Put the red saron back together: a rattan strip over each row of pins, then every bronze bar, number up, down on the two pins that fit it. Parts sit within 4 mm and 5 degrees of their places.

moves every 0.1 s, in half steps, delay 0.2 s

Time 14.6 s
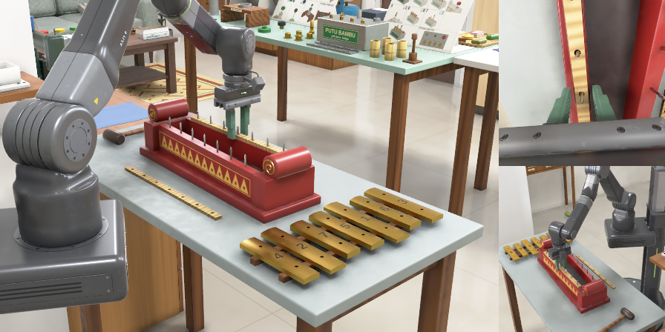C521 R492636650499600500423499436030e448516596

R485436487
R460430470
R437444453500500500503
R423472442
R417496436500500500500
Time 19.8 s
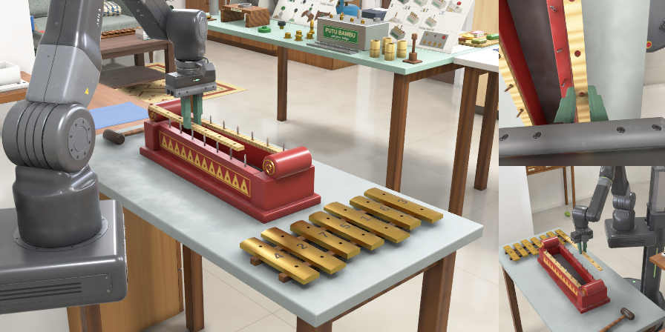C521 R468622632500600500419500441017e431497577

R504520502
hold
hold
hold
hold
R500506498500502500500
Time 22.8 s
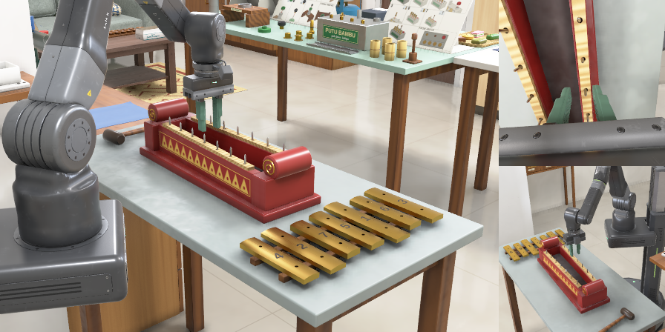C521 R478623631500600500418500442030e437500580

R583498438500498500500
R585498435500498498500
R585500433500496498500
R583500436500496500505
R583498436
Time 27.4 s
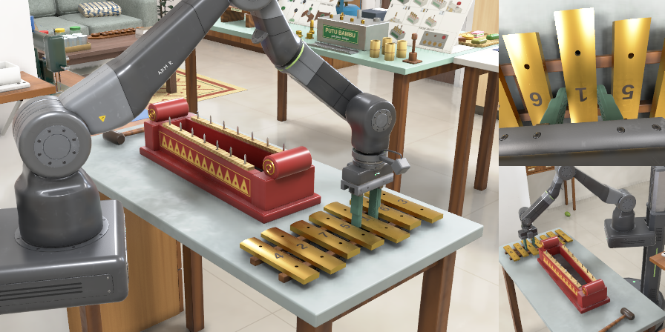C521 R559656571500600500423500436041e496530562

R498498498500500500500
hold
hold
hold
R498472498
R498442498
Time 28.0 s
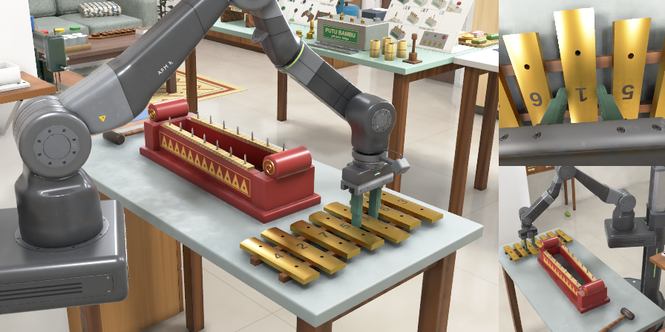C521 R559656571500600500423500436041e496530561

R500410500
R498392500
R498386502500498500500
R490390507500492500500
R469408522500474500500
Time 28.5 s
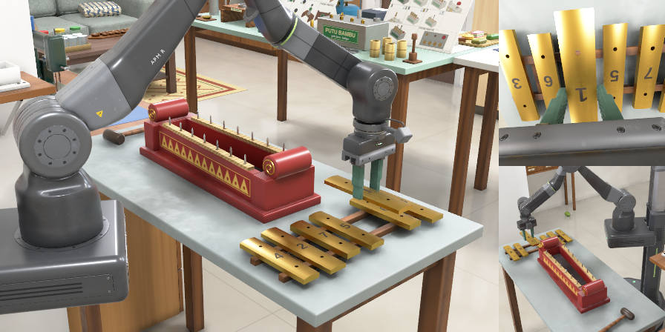C521 R559637571500600500423500436041e490521559

R446428539500456500500
R427456552500440500500
R419478558500432500500
R415492561500430500500
R415494561500430500500
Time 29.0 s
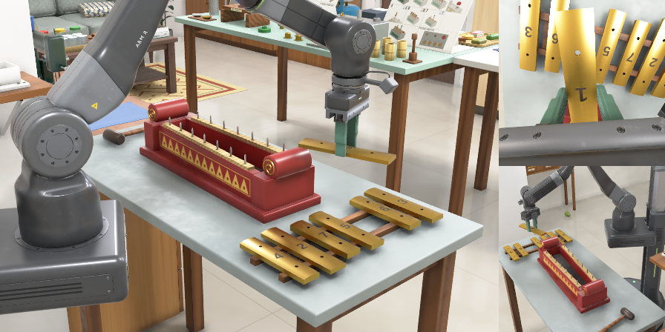C521 R546619581500600500453500412041e475508558

R415494561500430500500
R415494561500430500500
R413494561500430500500
R415496559502432500500
R425508552502438502500
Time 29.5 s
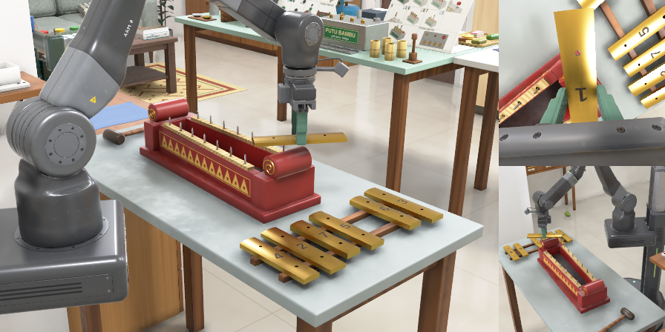C521 R524619598500600500519500402041e461501564

R438520543500448502500
R461528526500468500500
R484528509500488500500
R496516498500498500500
hold
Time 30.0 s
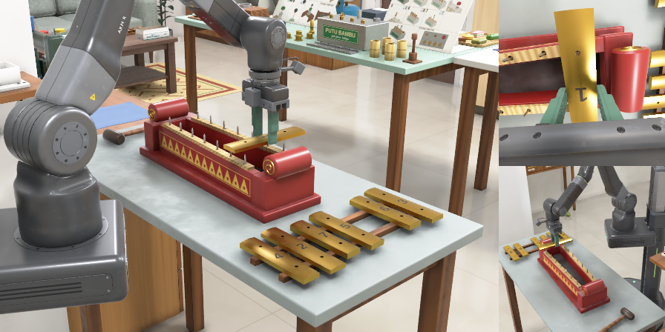C521 R508625609500600500560500420041e453500571

hold
hold
R498502498
R498508498
R500510498
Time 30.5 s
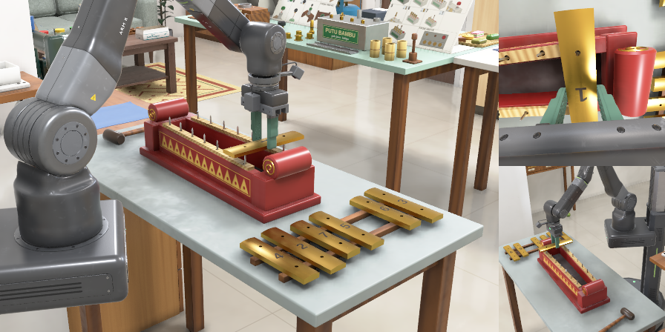C521 R508626609500600500561500420041e454501572

R500510498
R498512498
R498514498
R498514498
R498512496
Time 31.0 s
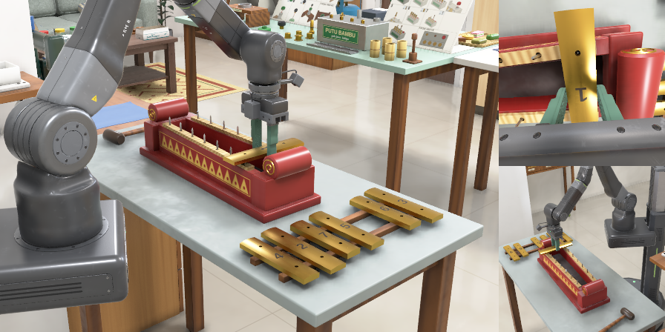C521 R508631609500600500560500420041e456503574

R498504496
hold
R500498498
hold
R498494498
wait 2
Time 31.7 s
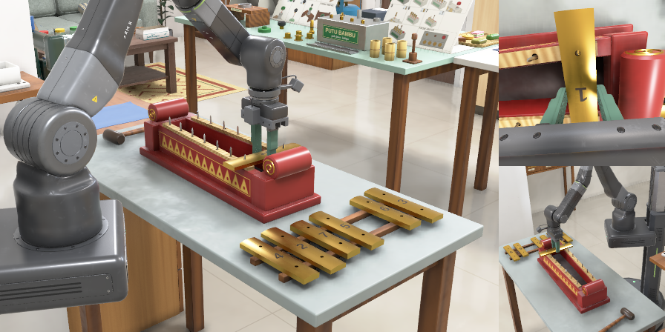C521 R508634609500600500560500420041e457505576

hold
R500498498500500500510
R500498498500500500507
hold
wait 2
R498480498
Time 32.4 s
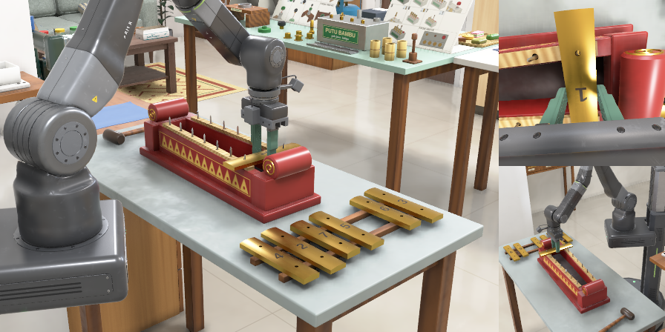C521 R508634609500600500560500420049e457505576

R498456496
R501436478500510500500
R508430458502526500500
R514450431502544500500
R519478409500556500500
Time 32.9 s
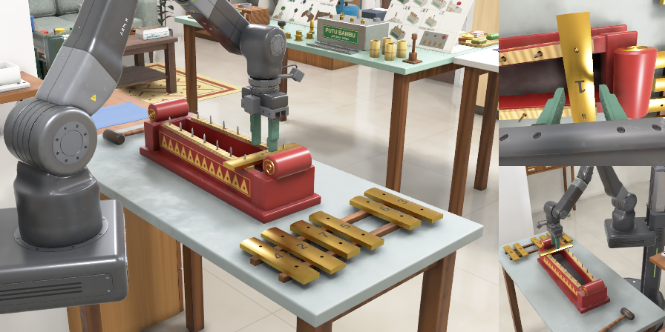C521 R508626608500600500558500419048e454501571

R523496399498562500500
R523500397500566500500
R523500397500566500500
R523498399500564500500
R523504399500564500500
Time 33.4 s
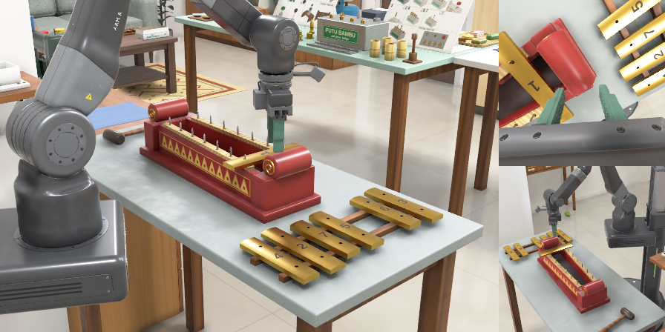C521 R513619585500600501510501400048e453495557

R521512399498564500503
R521524403498562500500
R521538409500558500500
R518556421500550500500
R513572433498542500500
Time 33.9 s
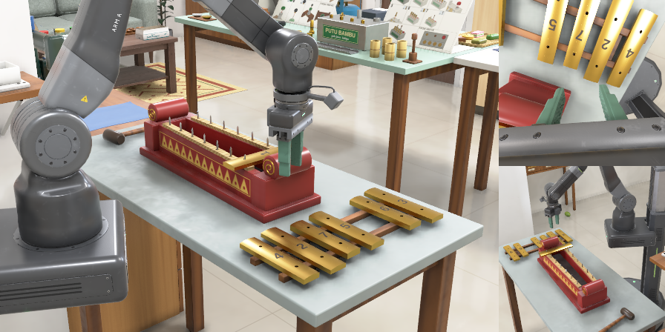C521 R520622557500600501451500413050e459495547

R510580453498530500500
R507582472498518498500
R501568488500508498500
R498546496
R496524498
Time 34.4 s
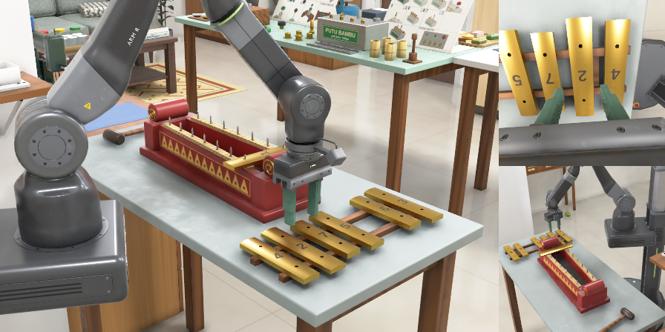C521 R524642542500600500424500435051e476504544

hold
hold
hold
R500514500
R502530500500502500500
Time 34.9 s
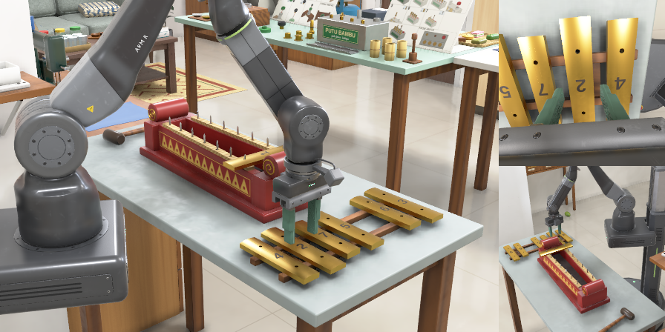C521 R523649541500600501423500436051e481508545

R502534500
R500528500
R498516500
hold
hold
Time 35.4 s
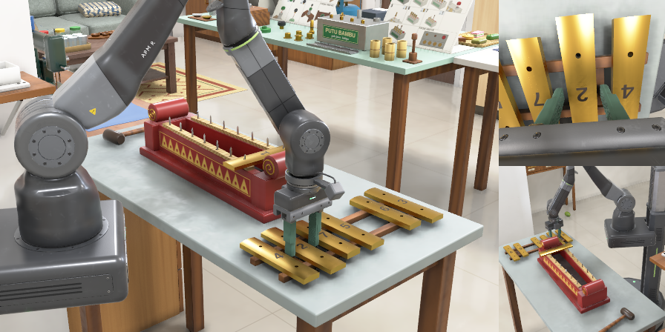C521 R524656541500600500423500436051e486512547

R498498500500500500460
R498498500500500500460
R498498500500500500460
R498498498500500500460
R500498498500500500490
R500498498500500500490
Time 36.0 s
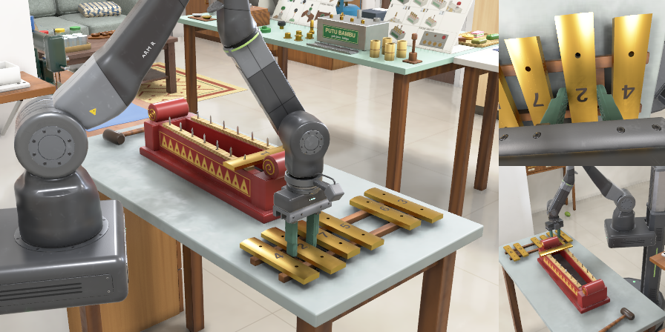C521 R524656541500600500423500436040e486513547

R498498500500500500490
R498498500
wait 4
R498472500
R498444500
R496414506500496498500
R493398516500490498500
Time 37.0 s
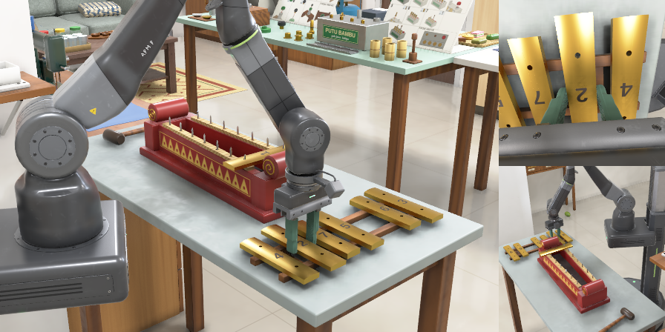C521 R524653541500600500423500436040e485512547

R490396533500482500500
R485406549500474500500
R479422565500464500500
R474436579500456500500
R473452590500450500500
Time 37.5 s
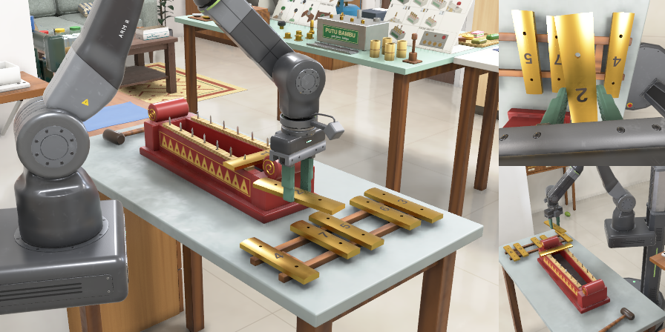C521 R521628550500600500434500425040e466498545

R471466596500448500500
R469478598500446500500
R469486598502446500500
R467492600502444500500
R467494600500444500500
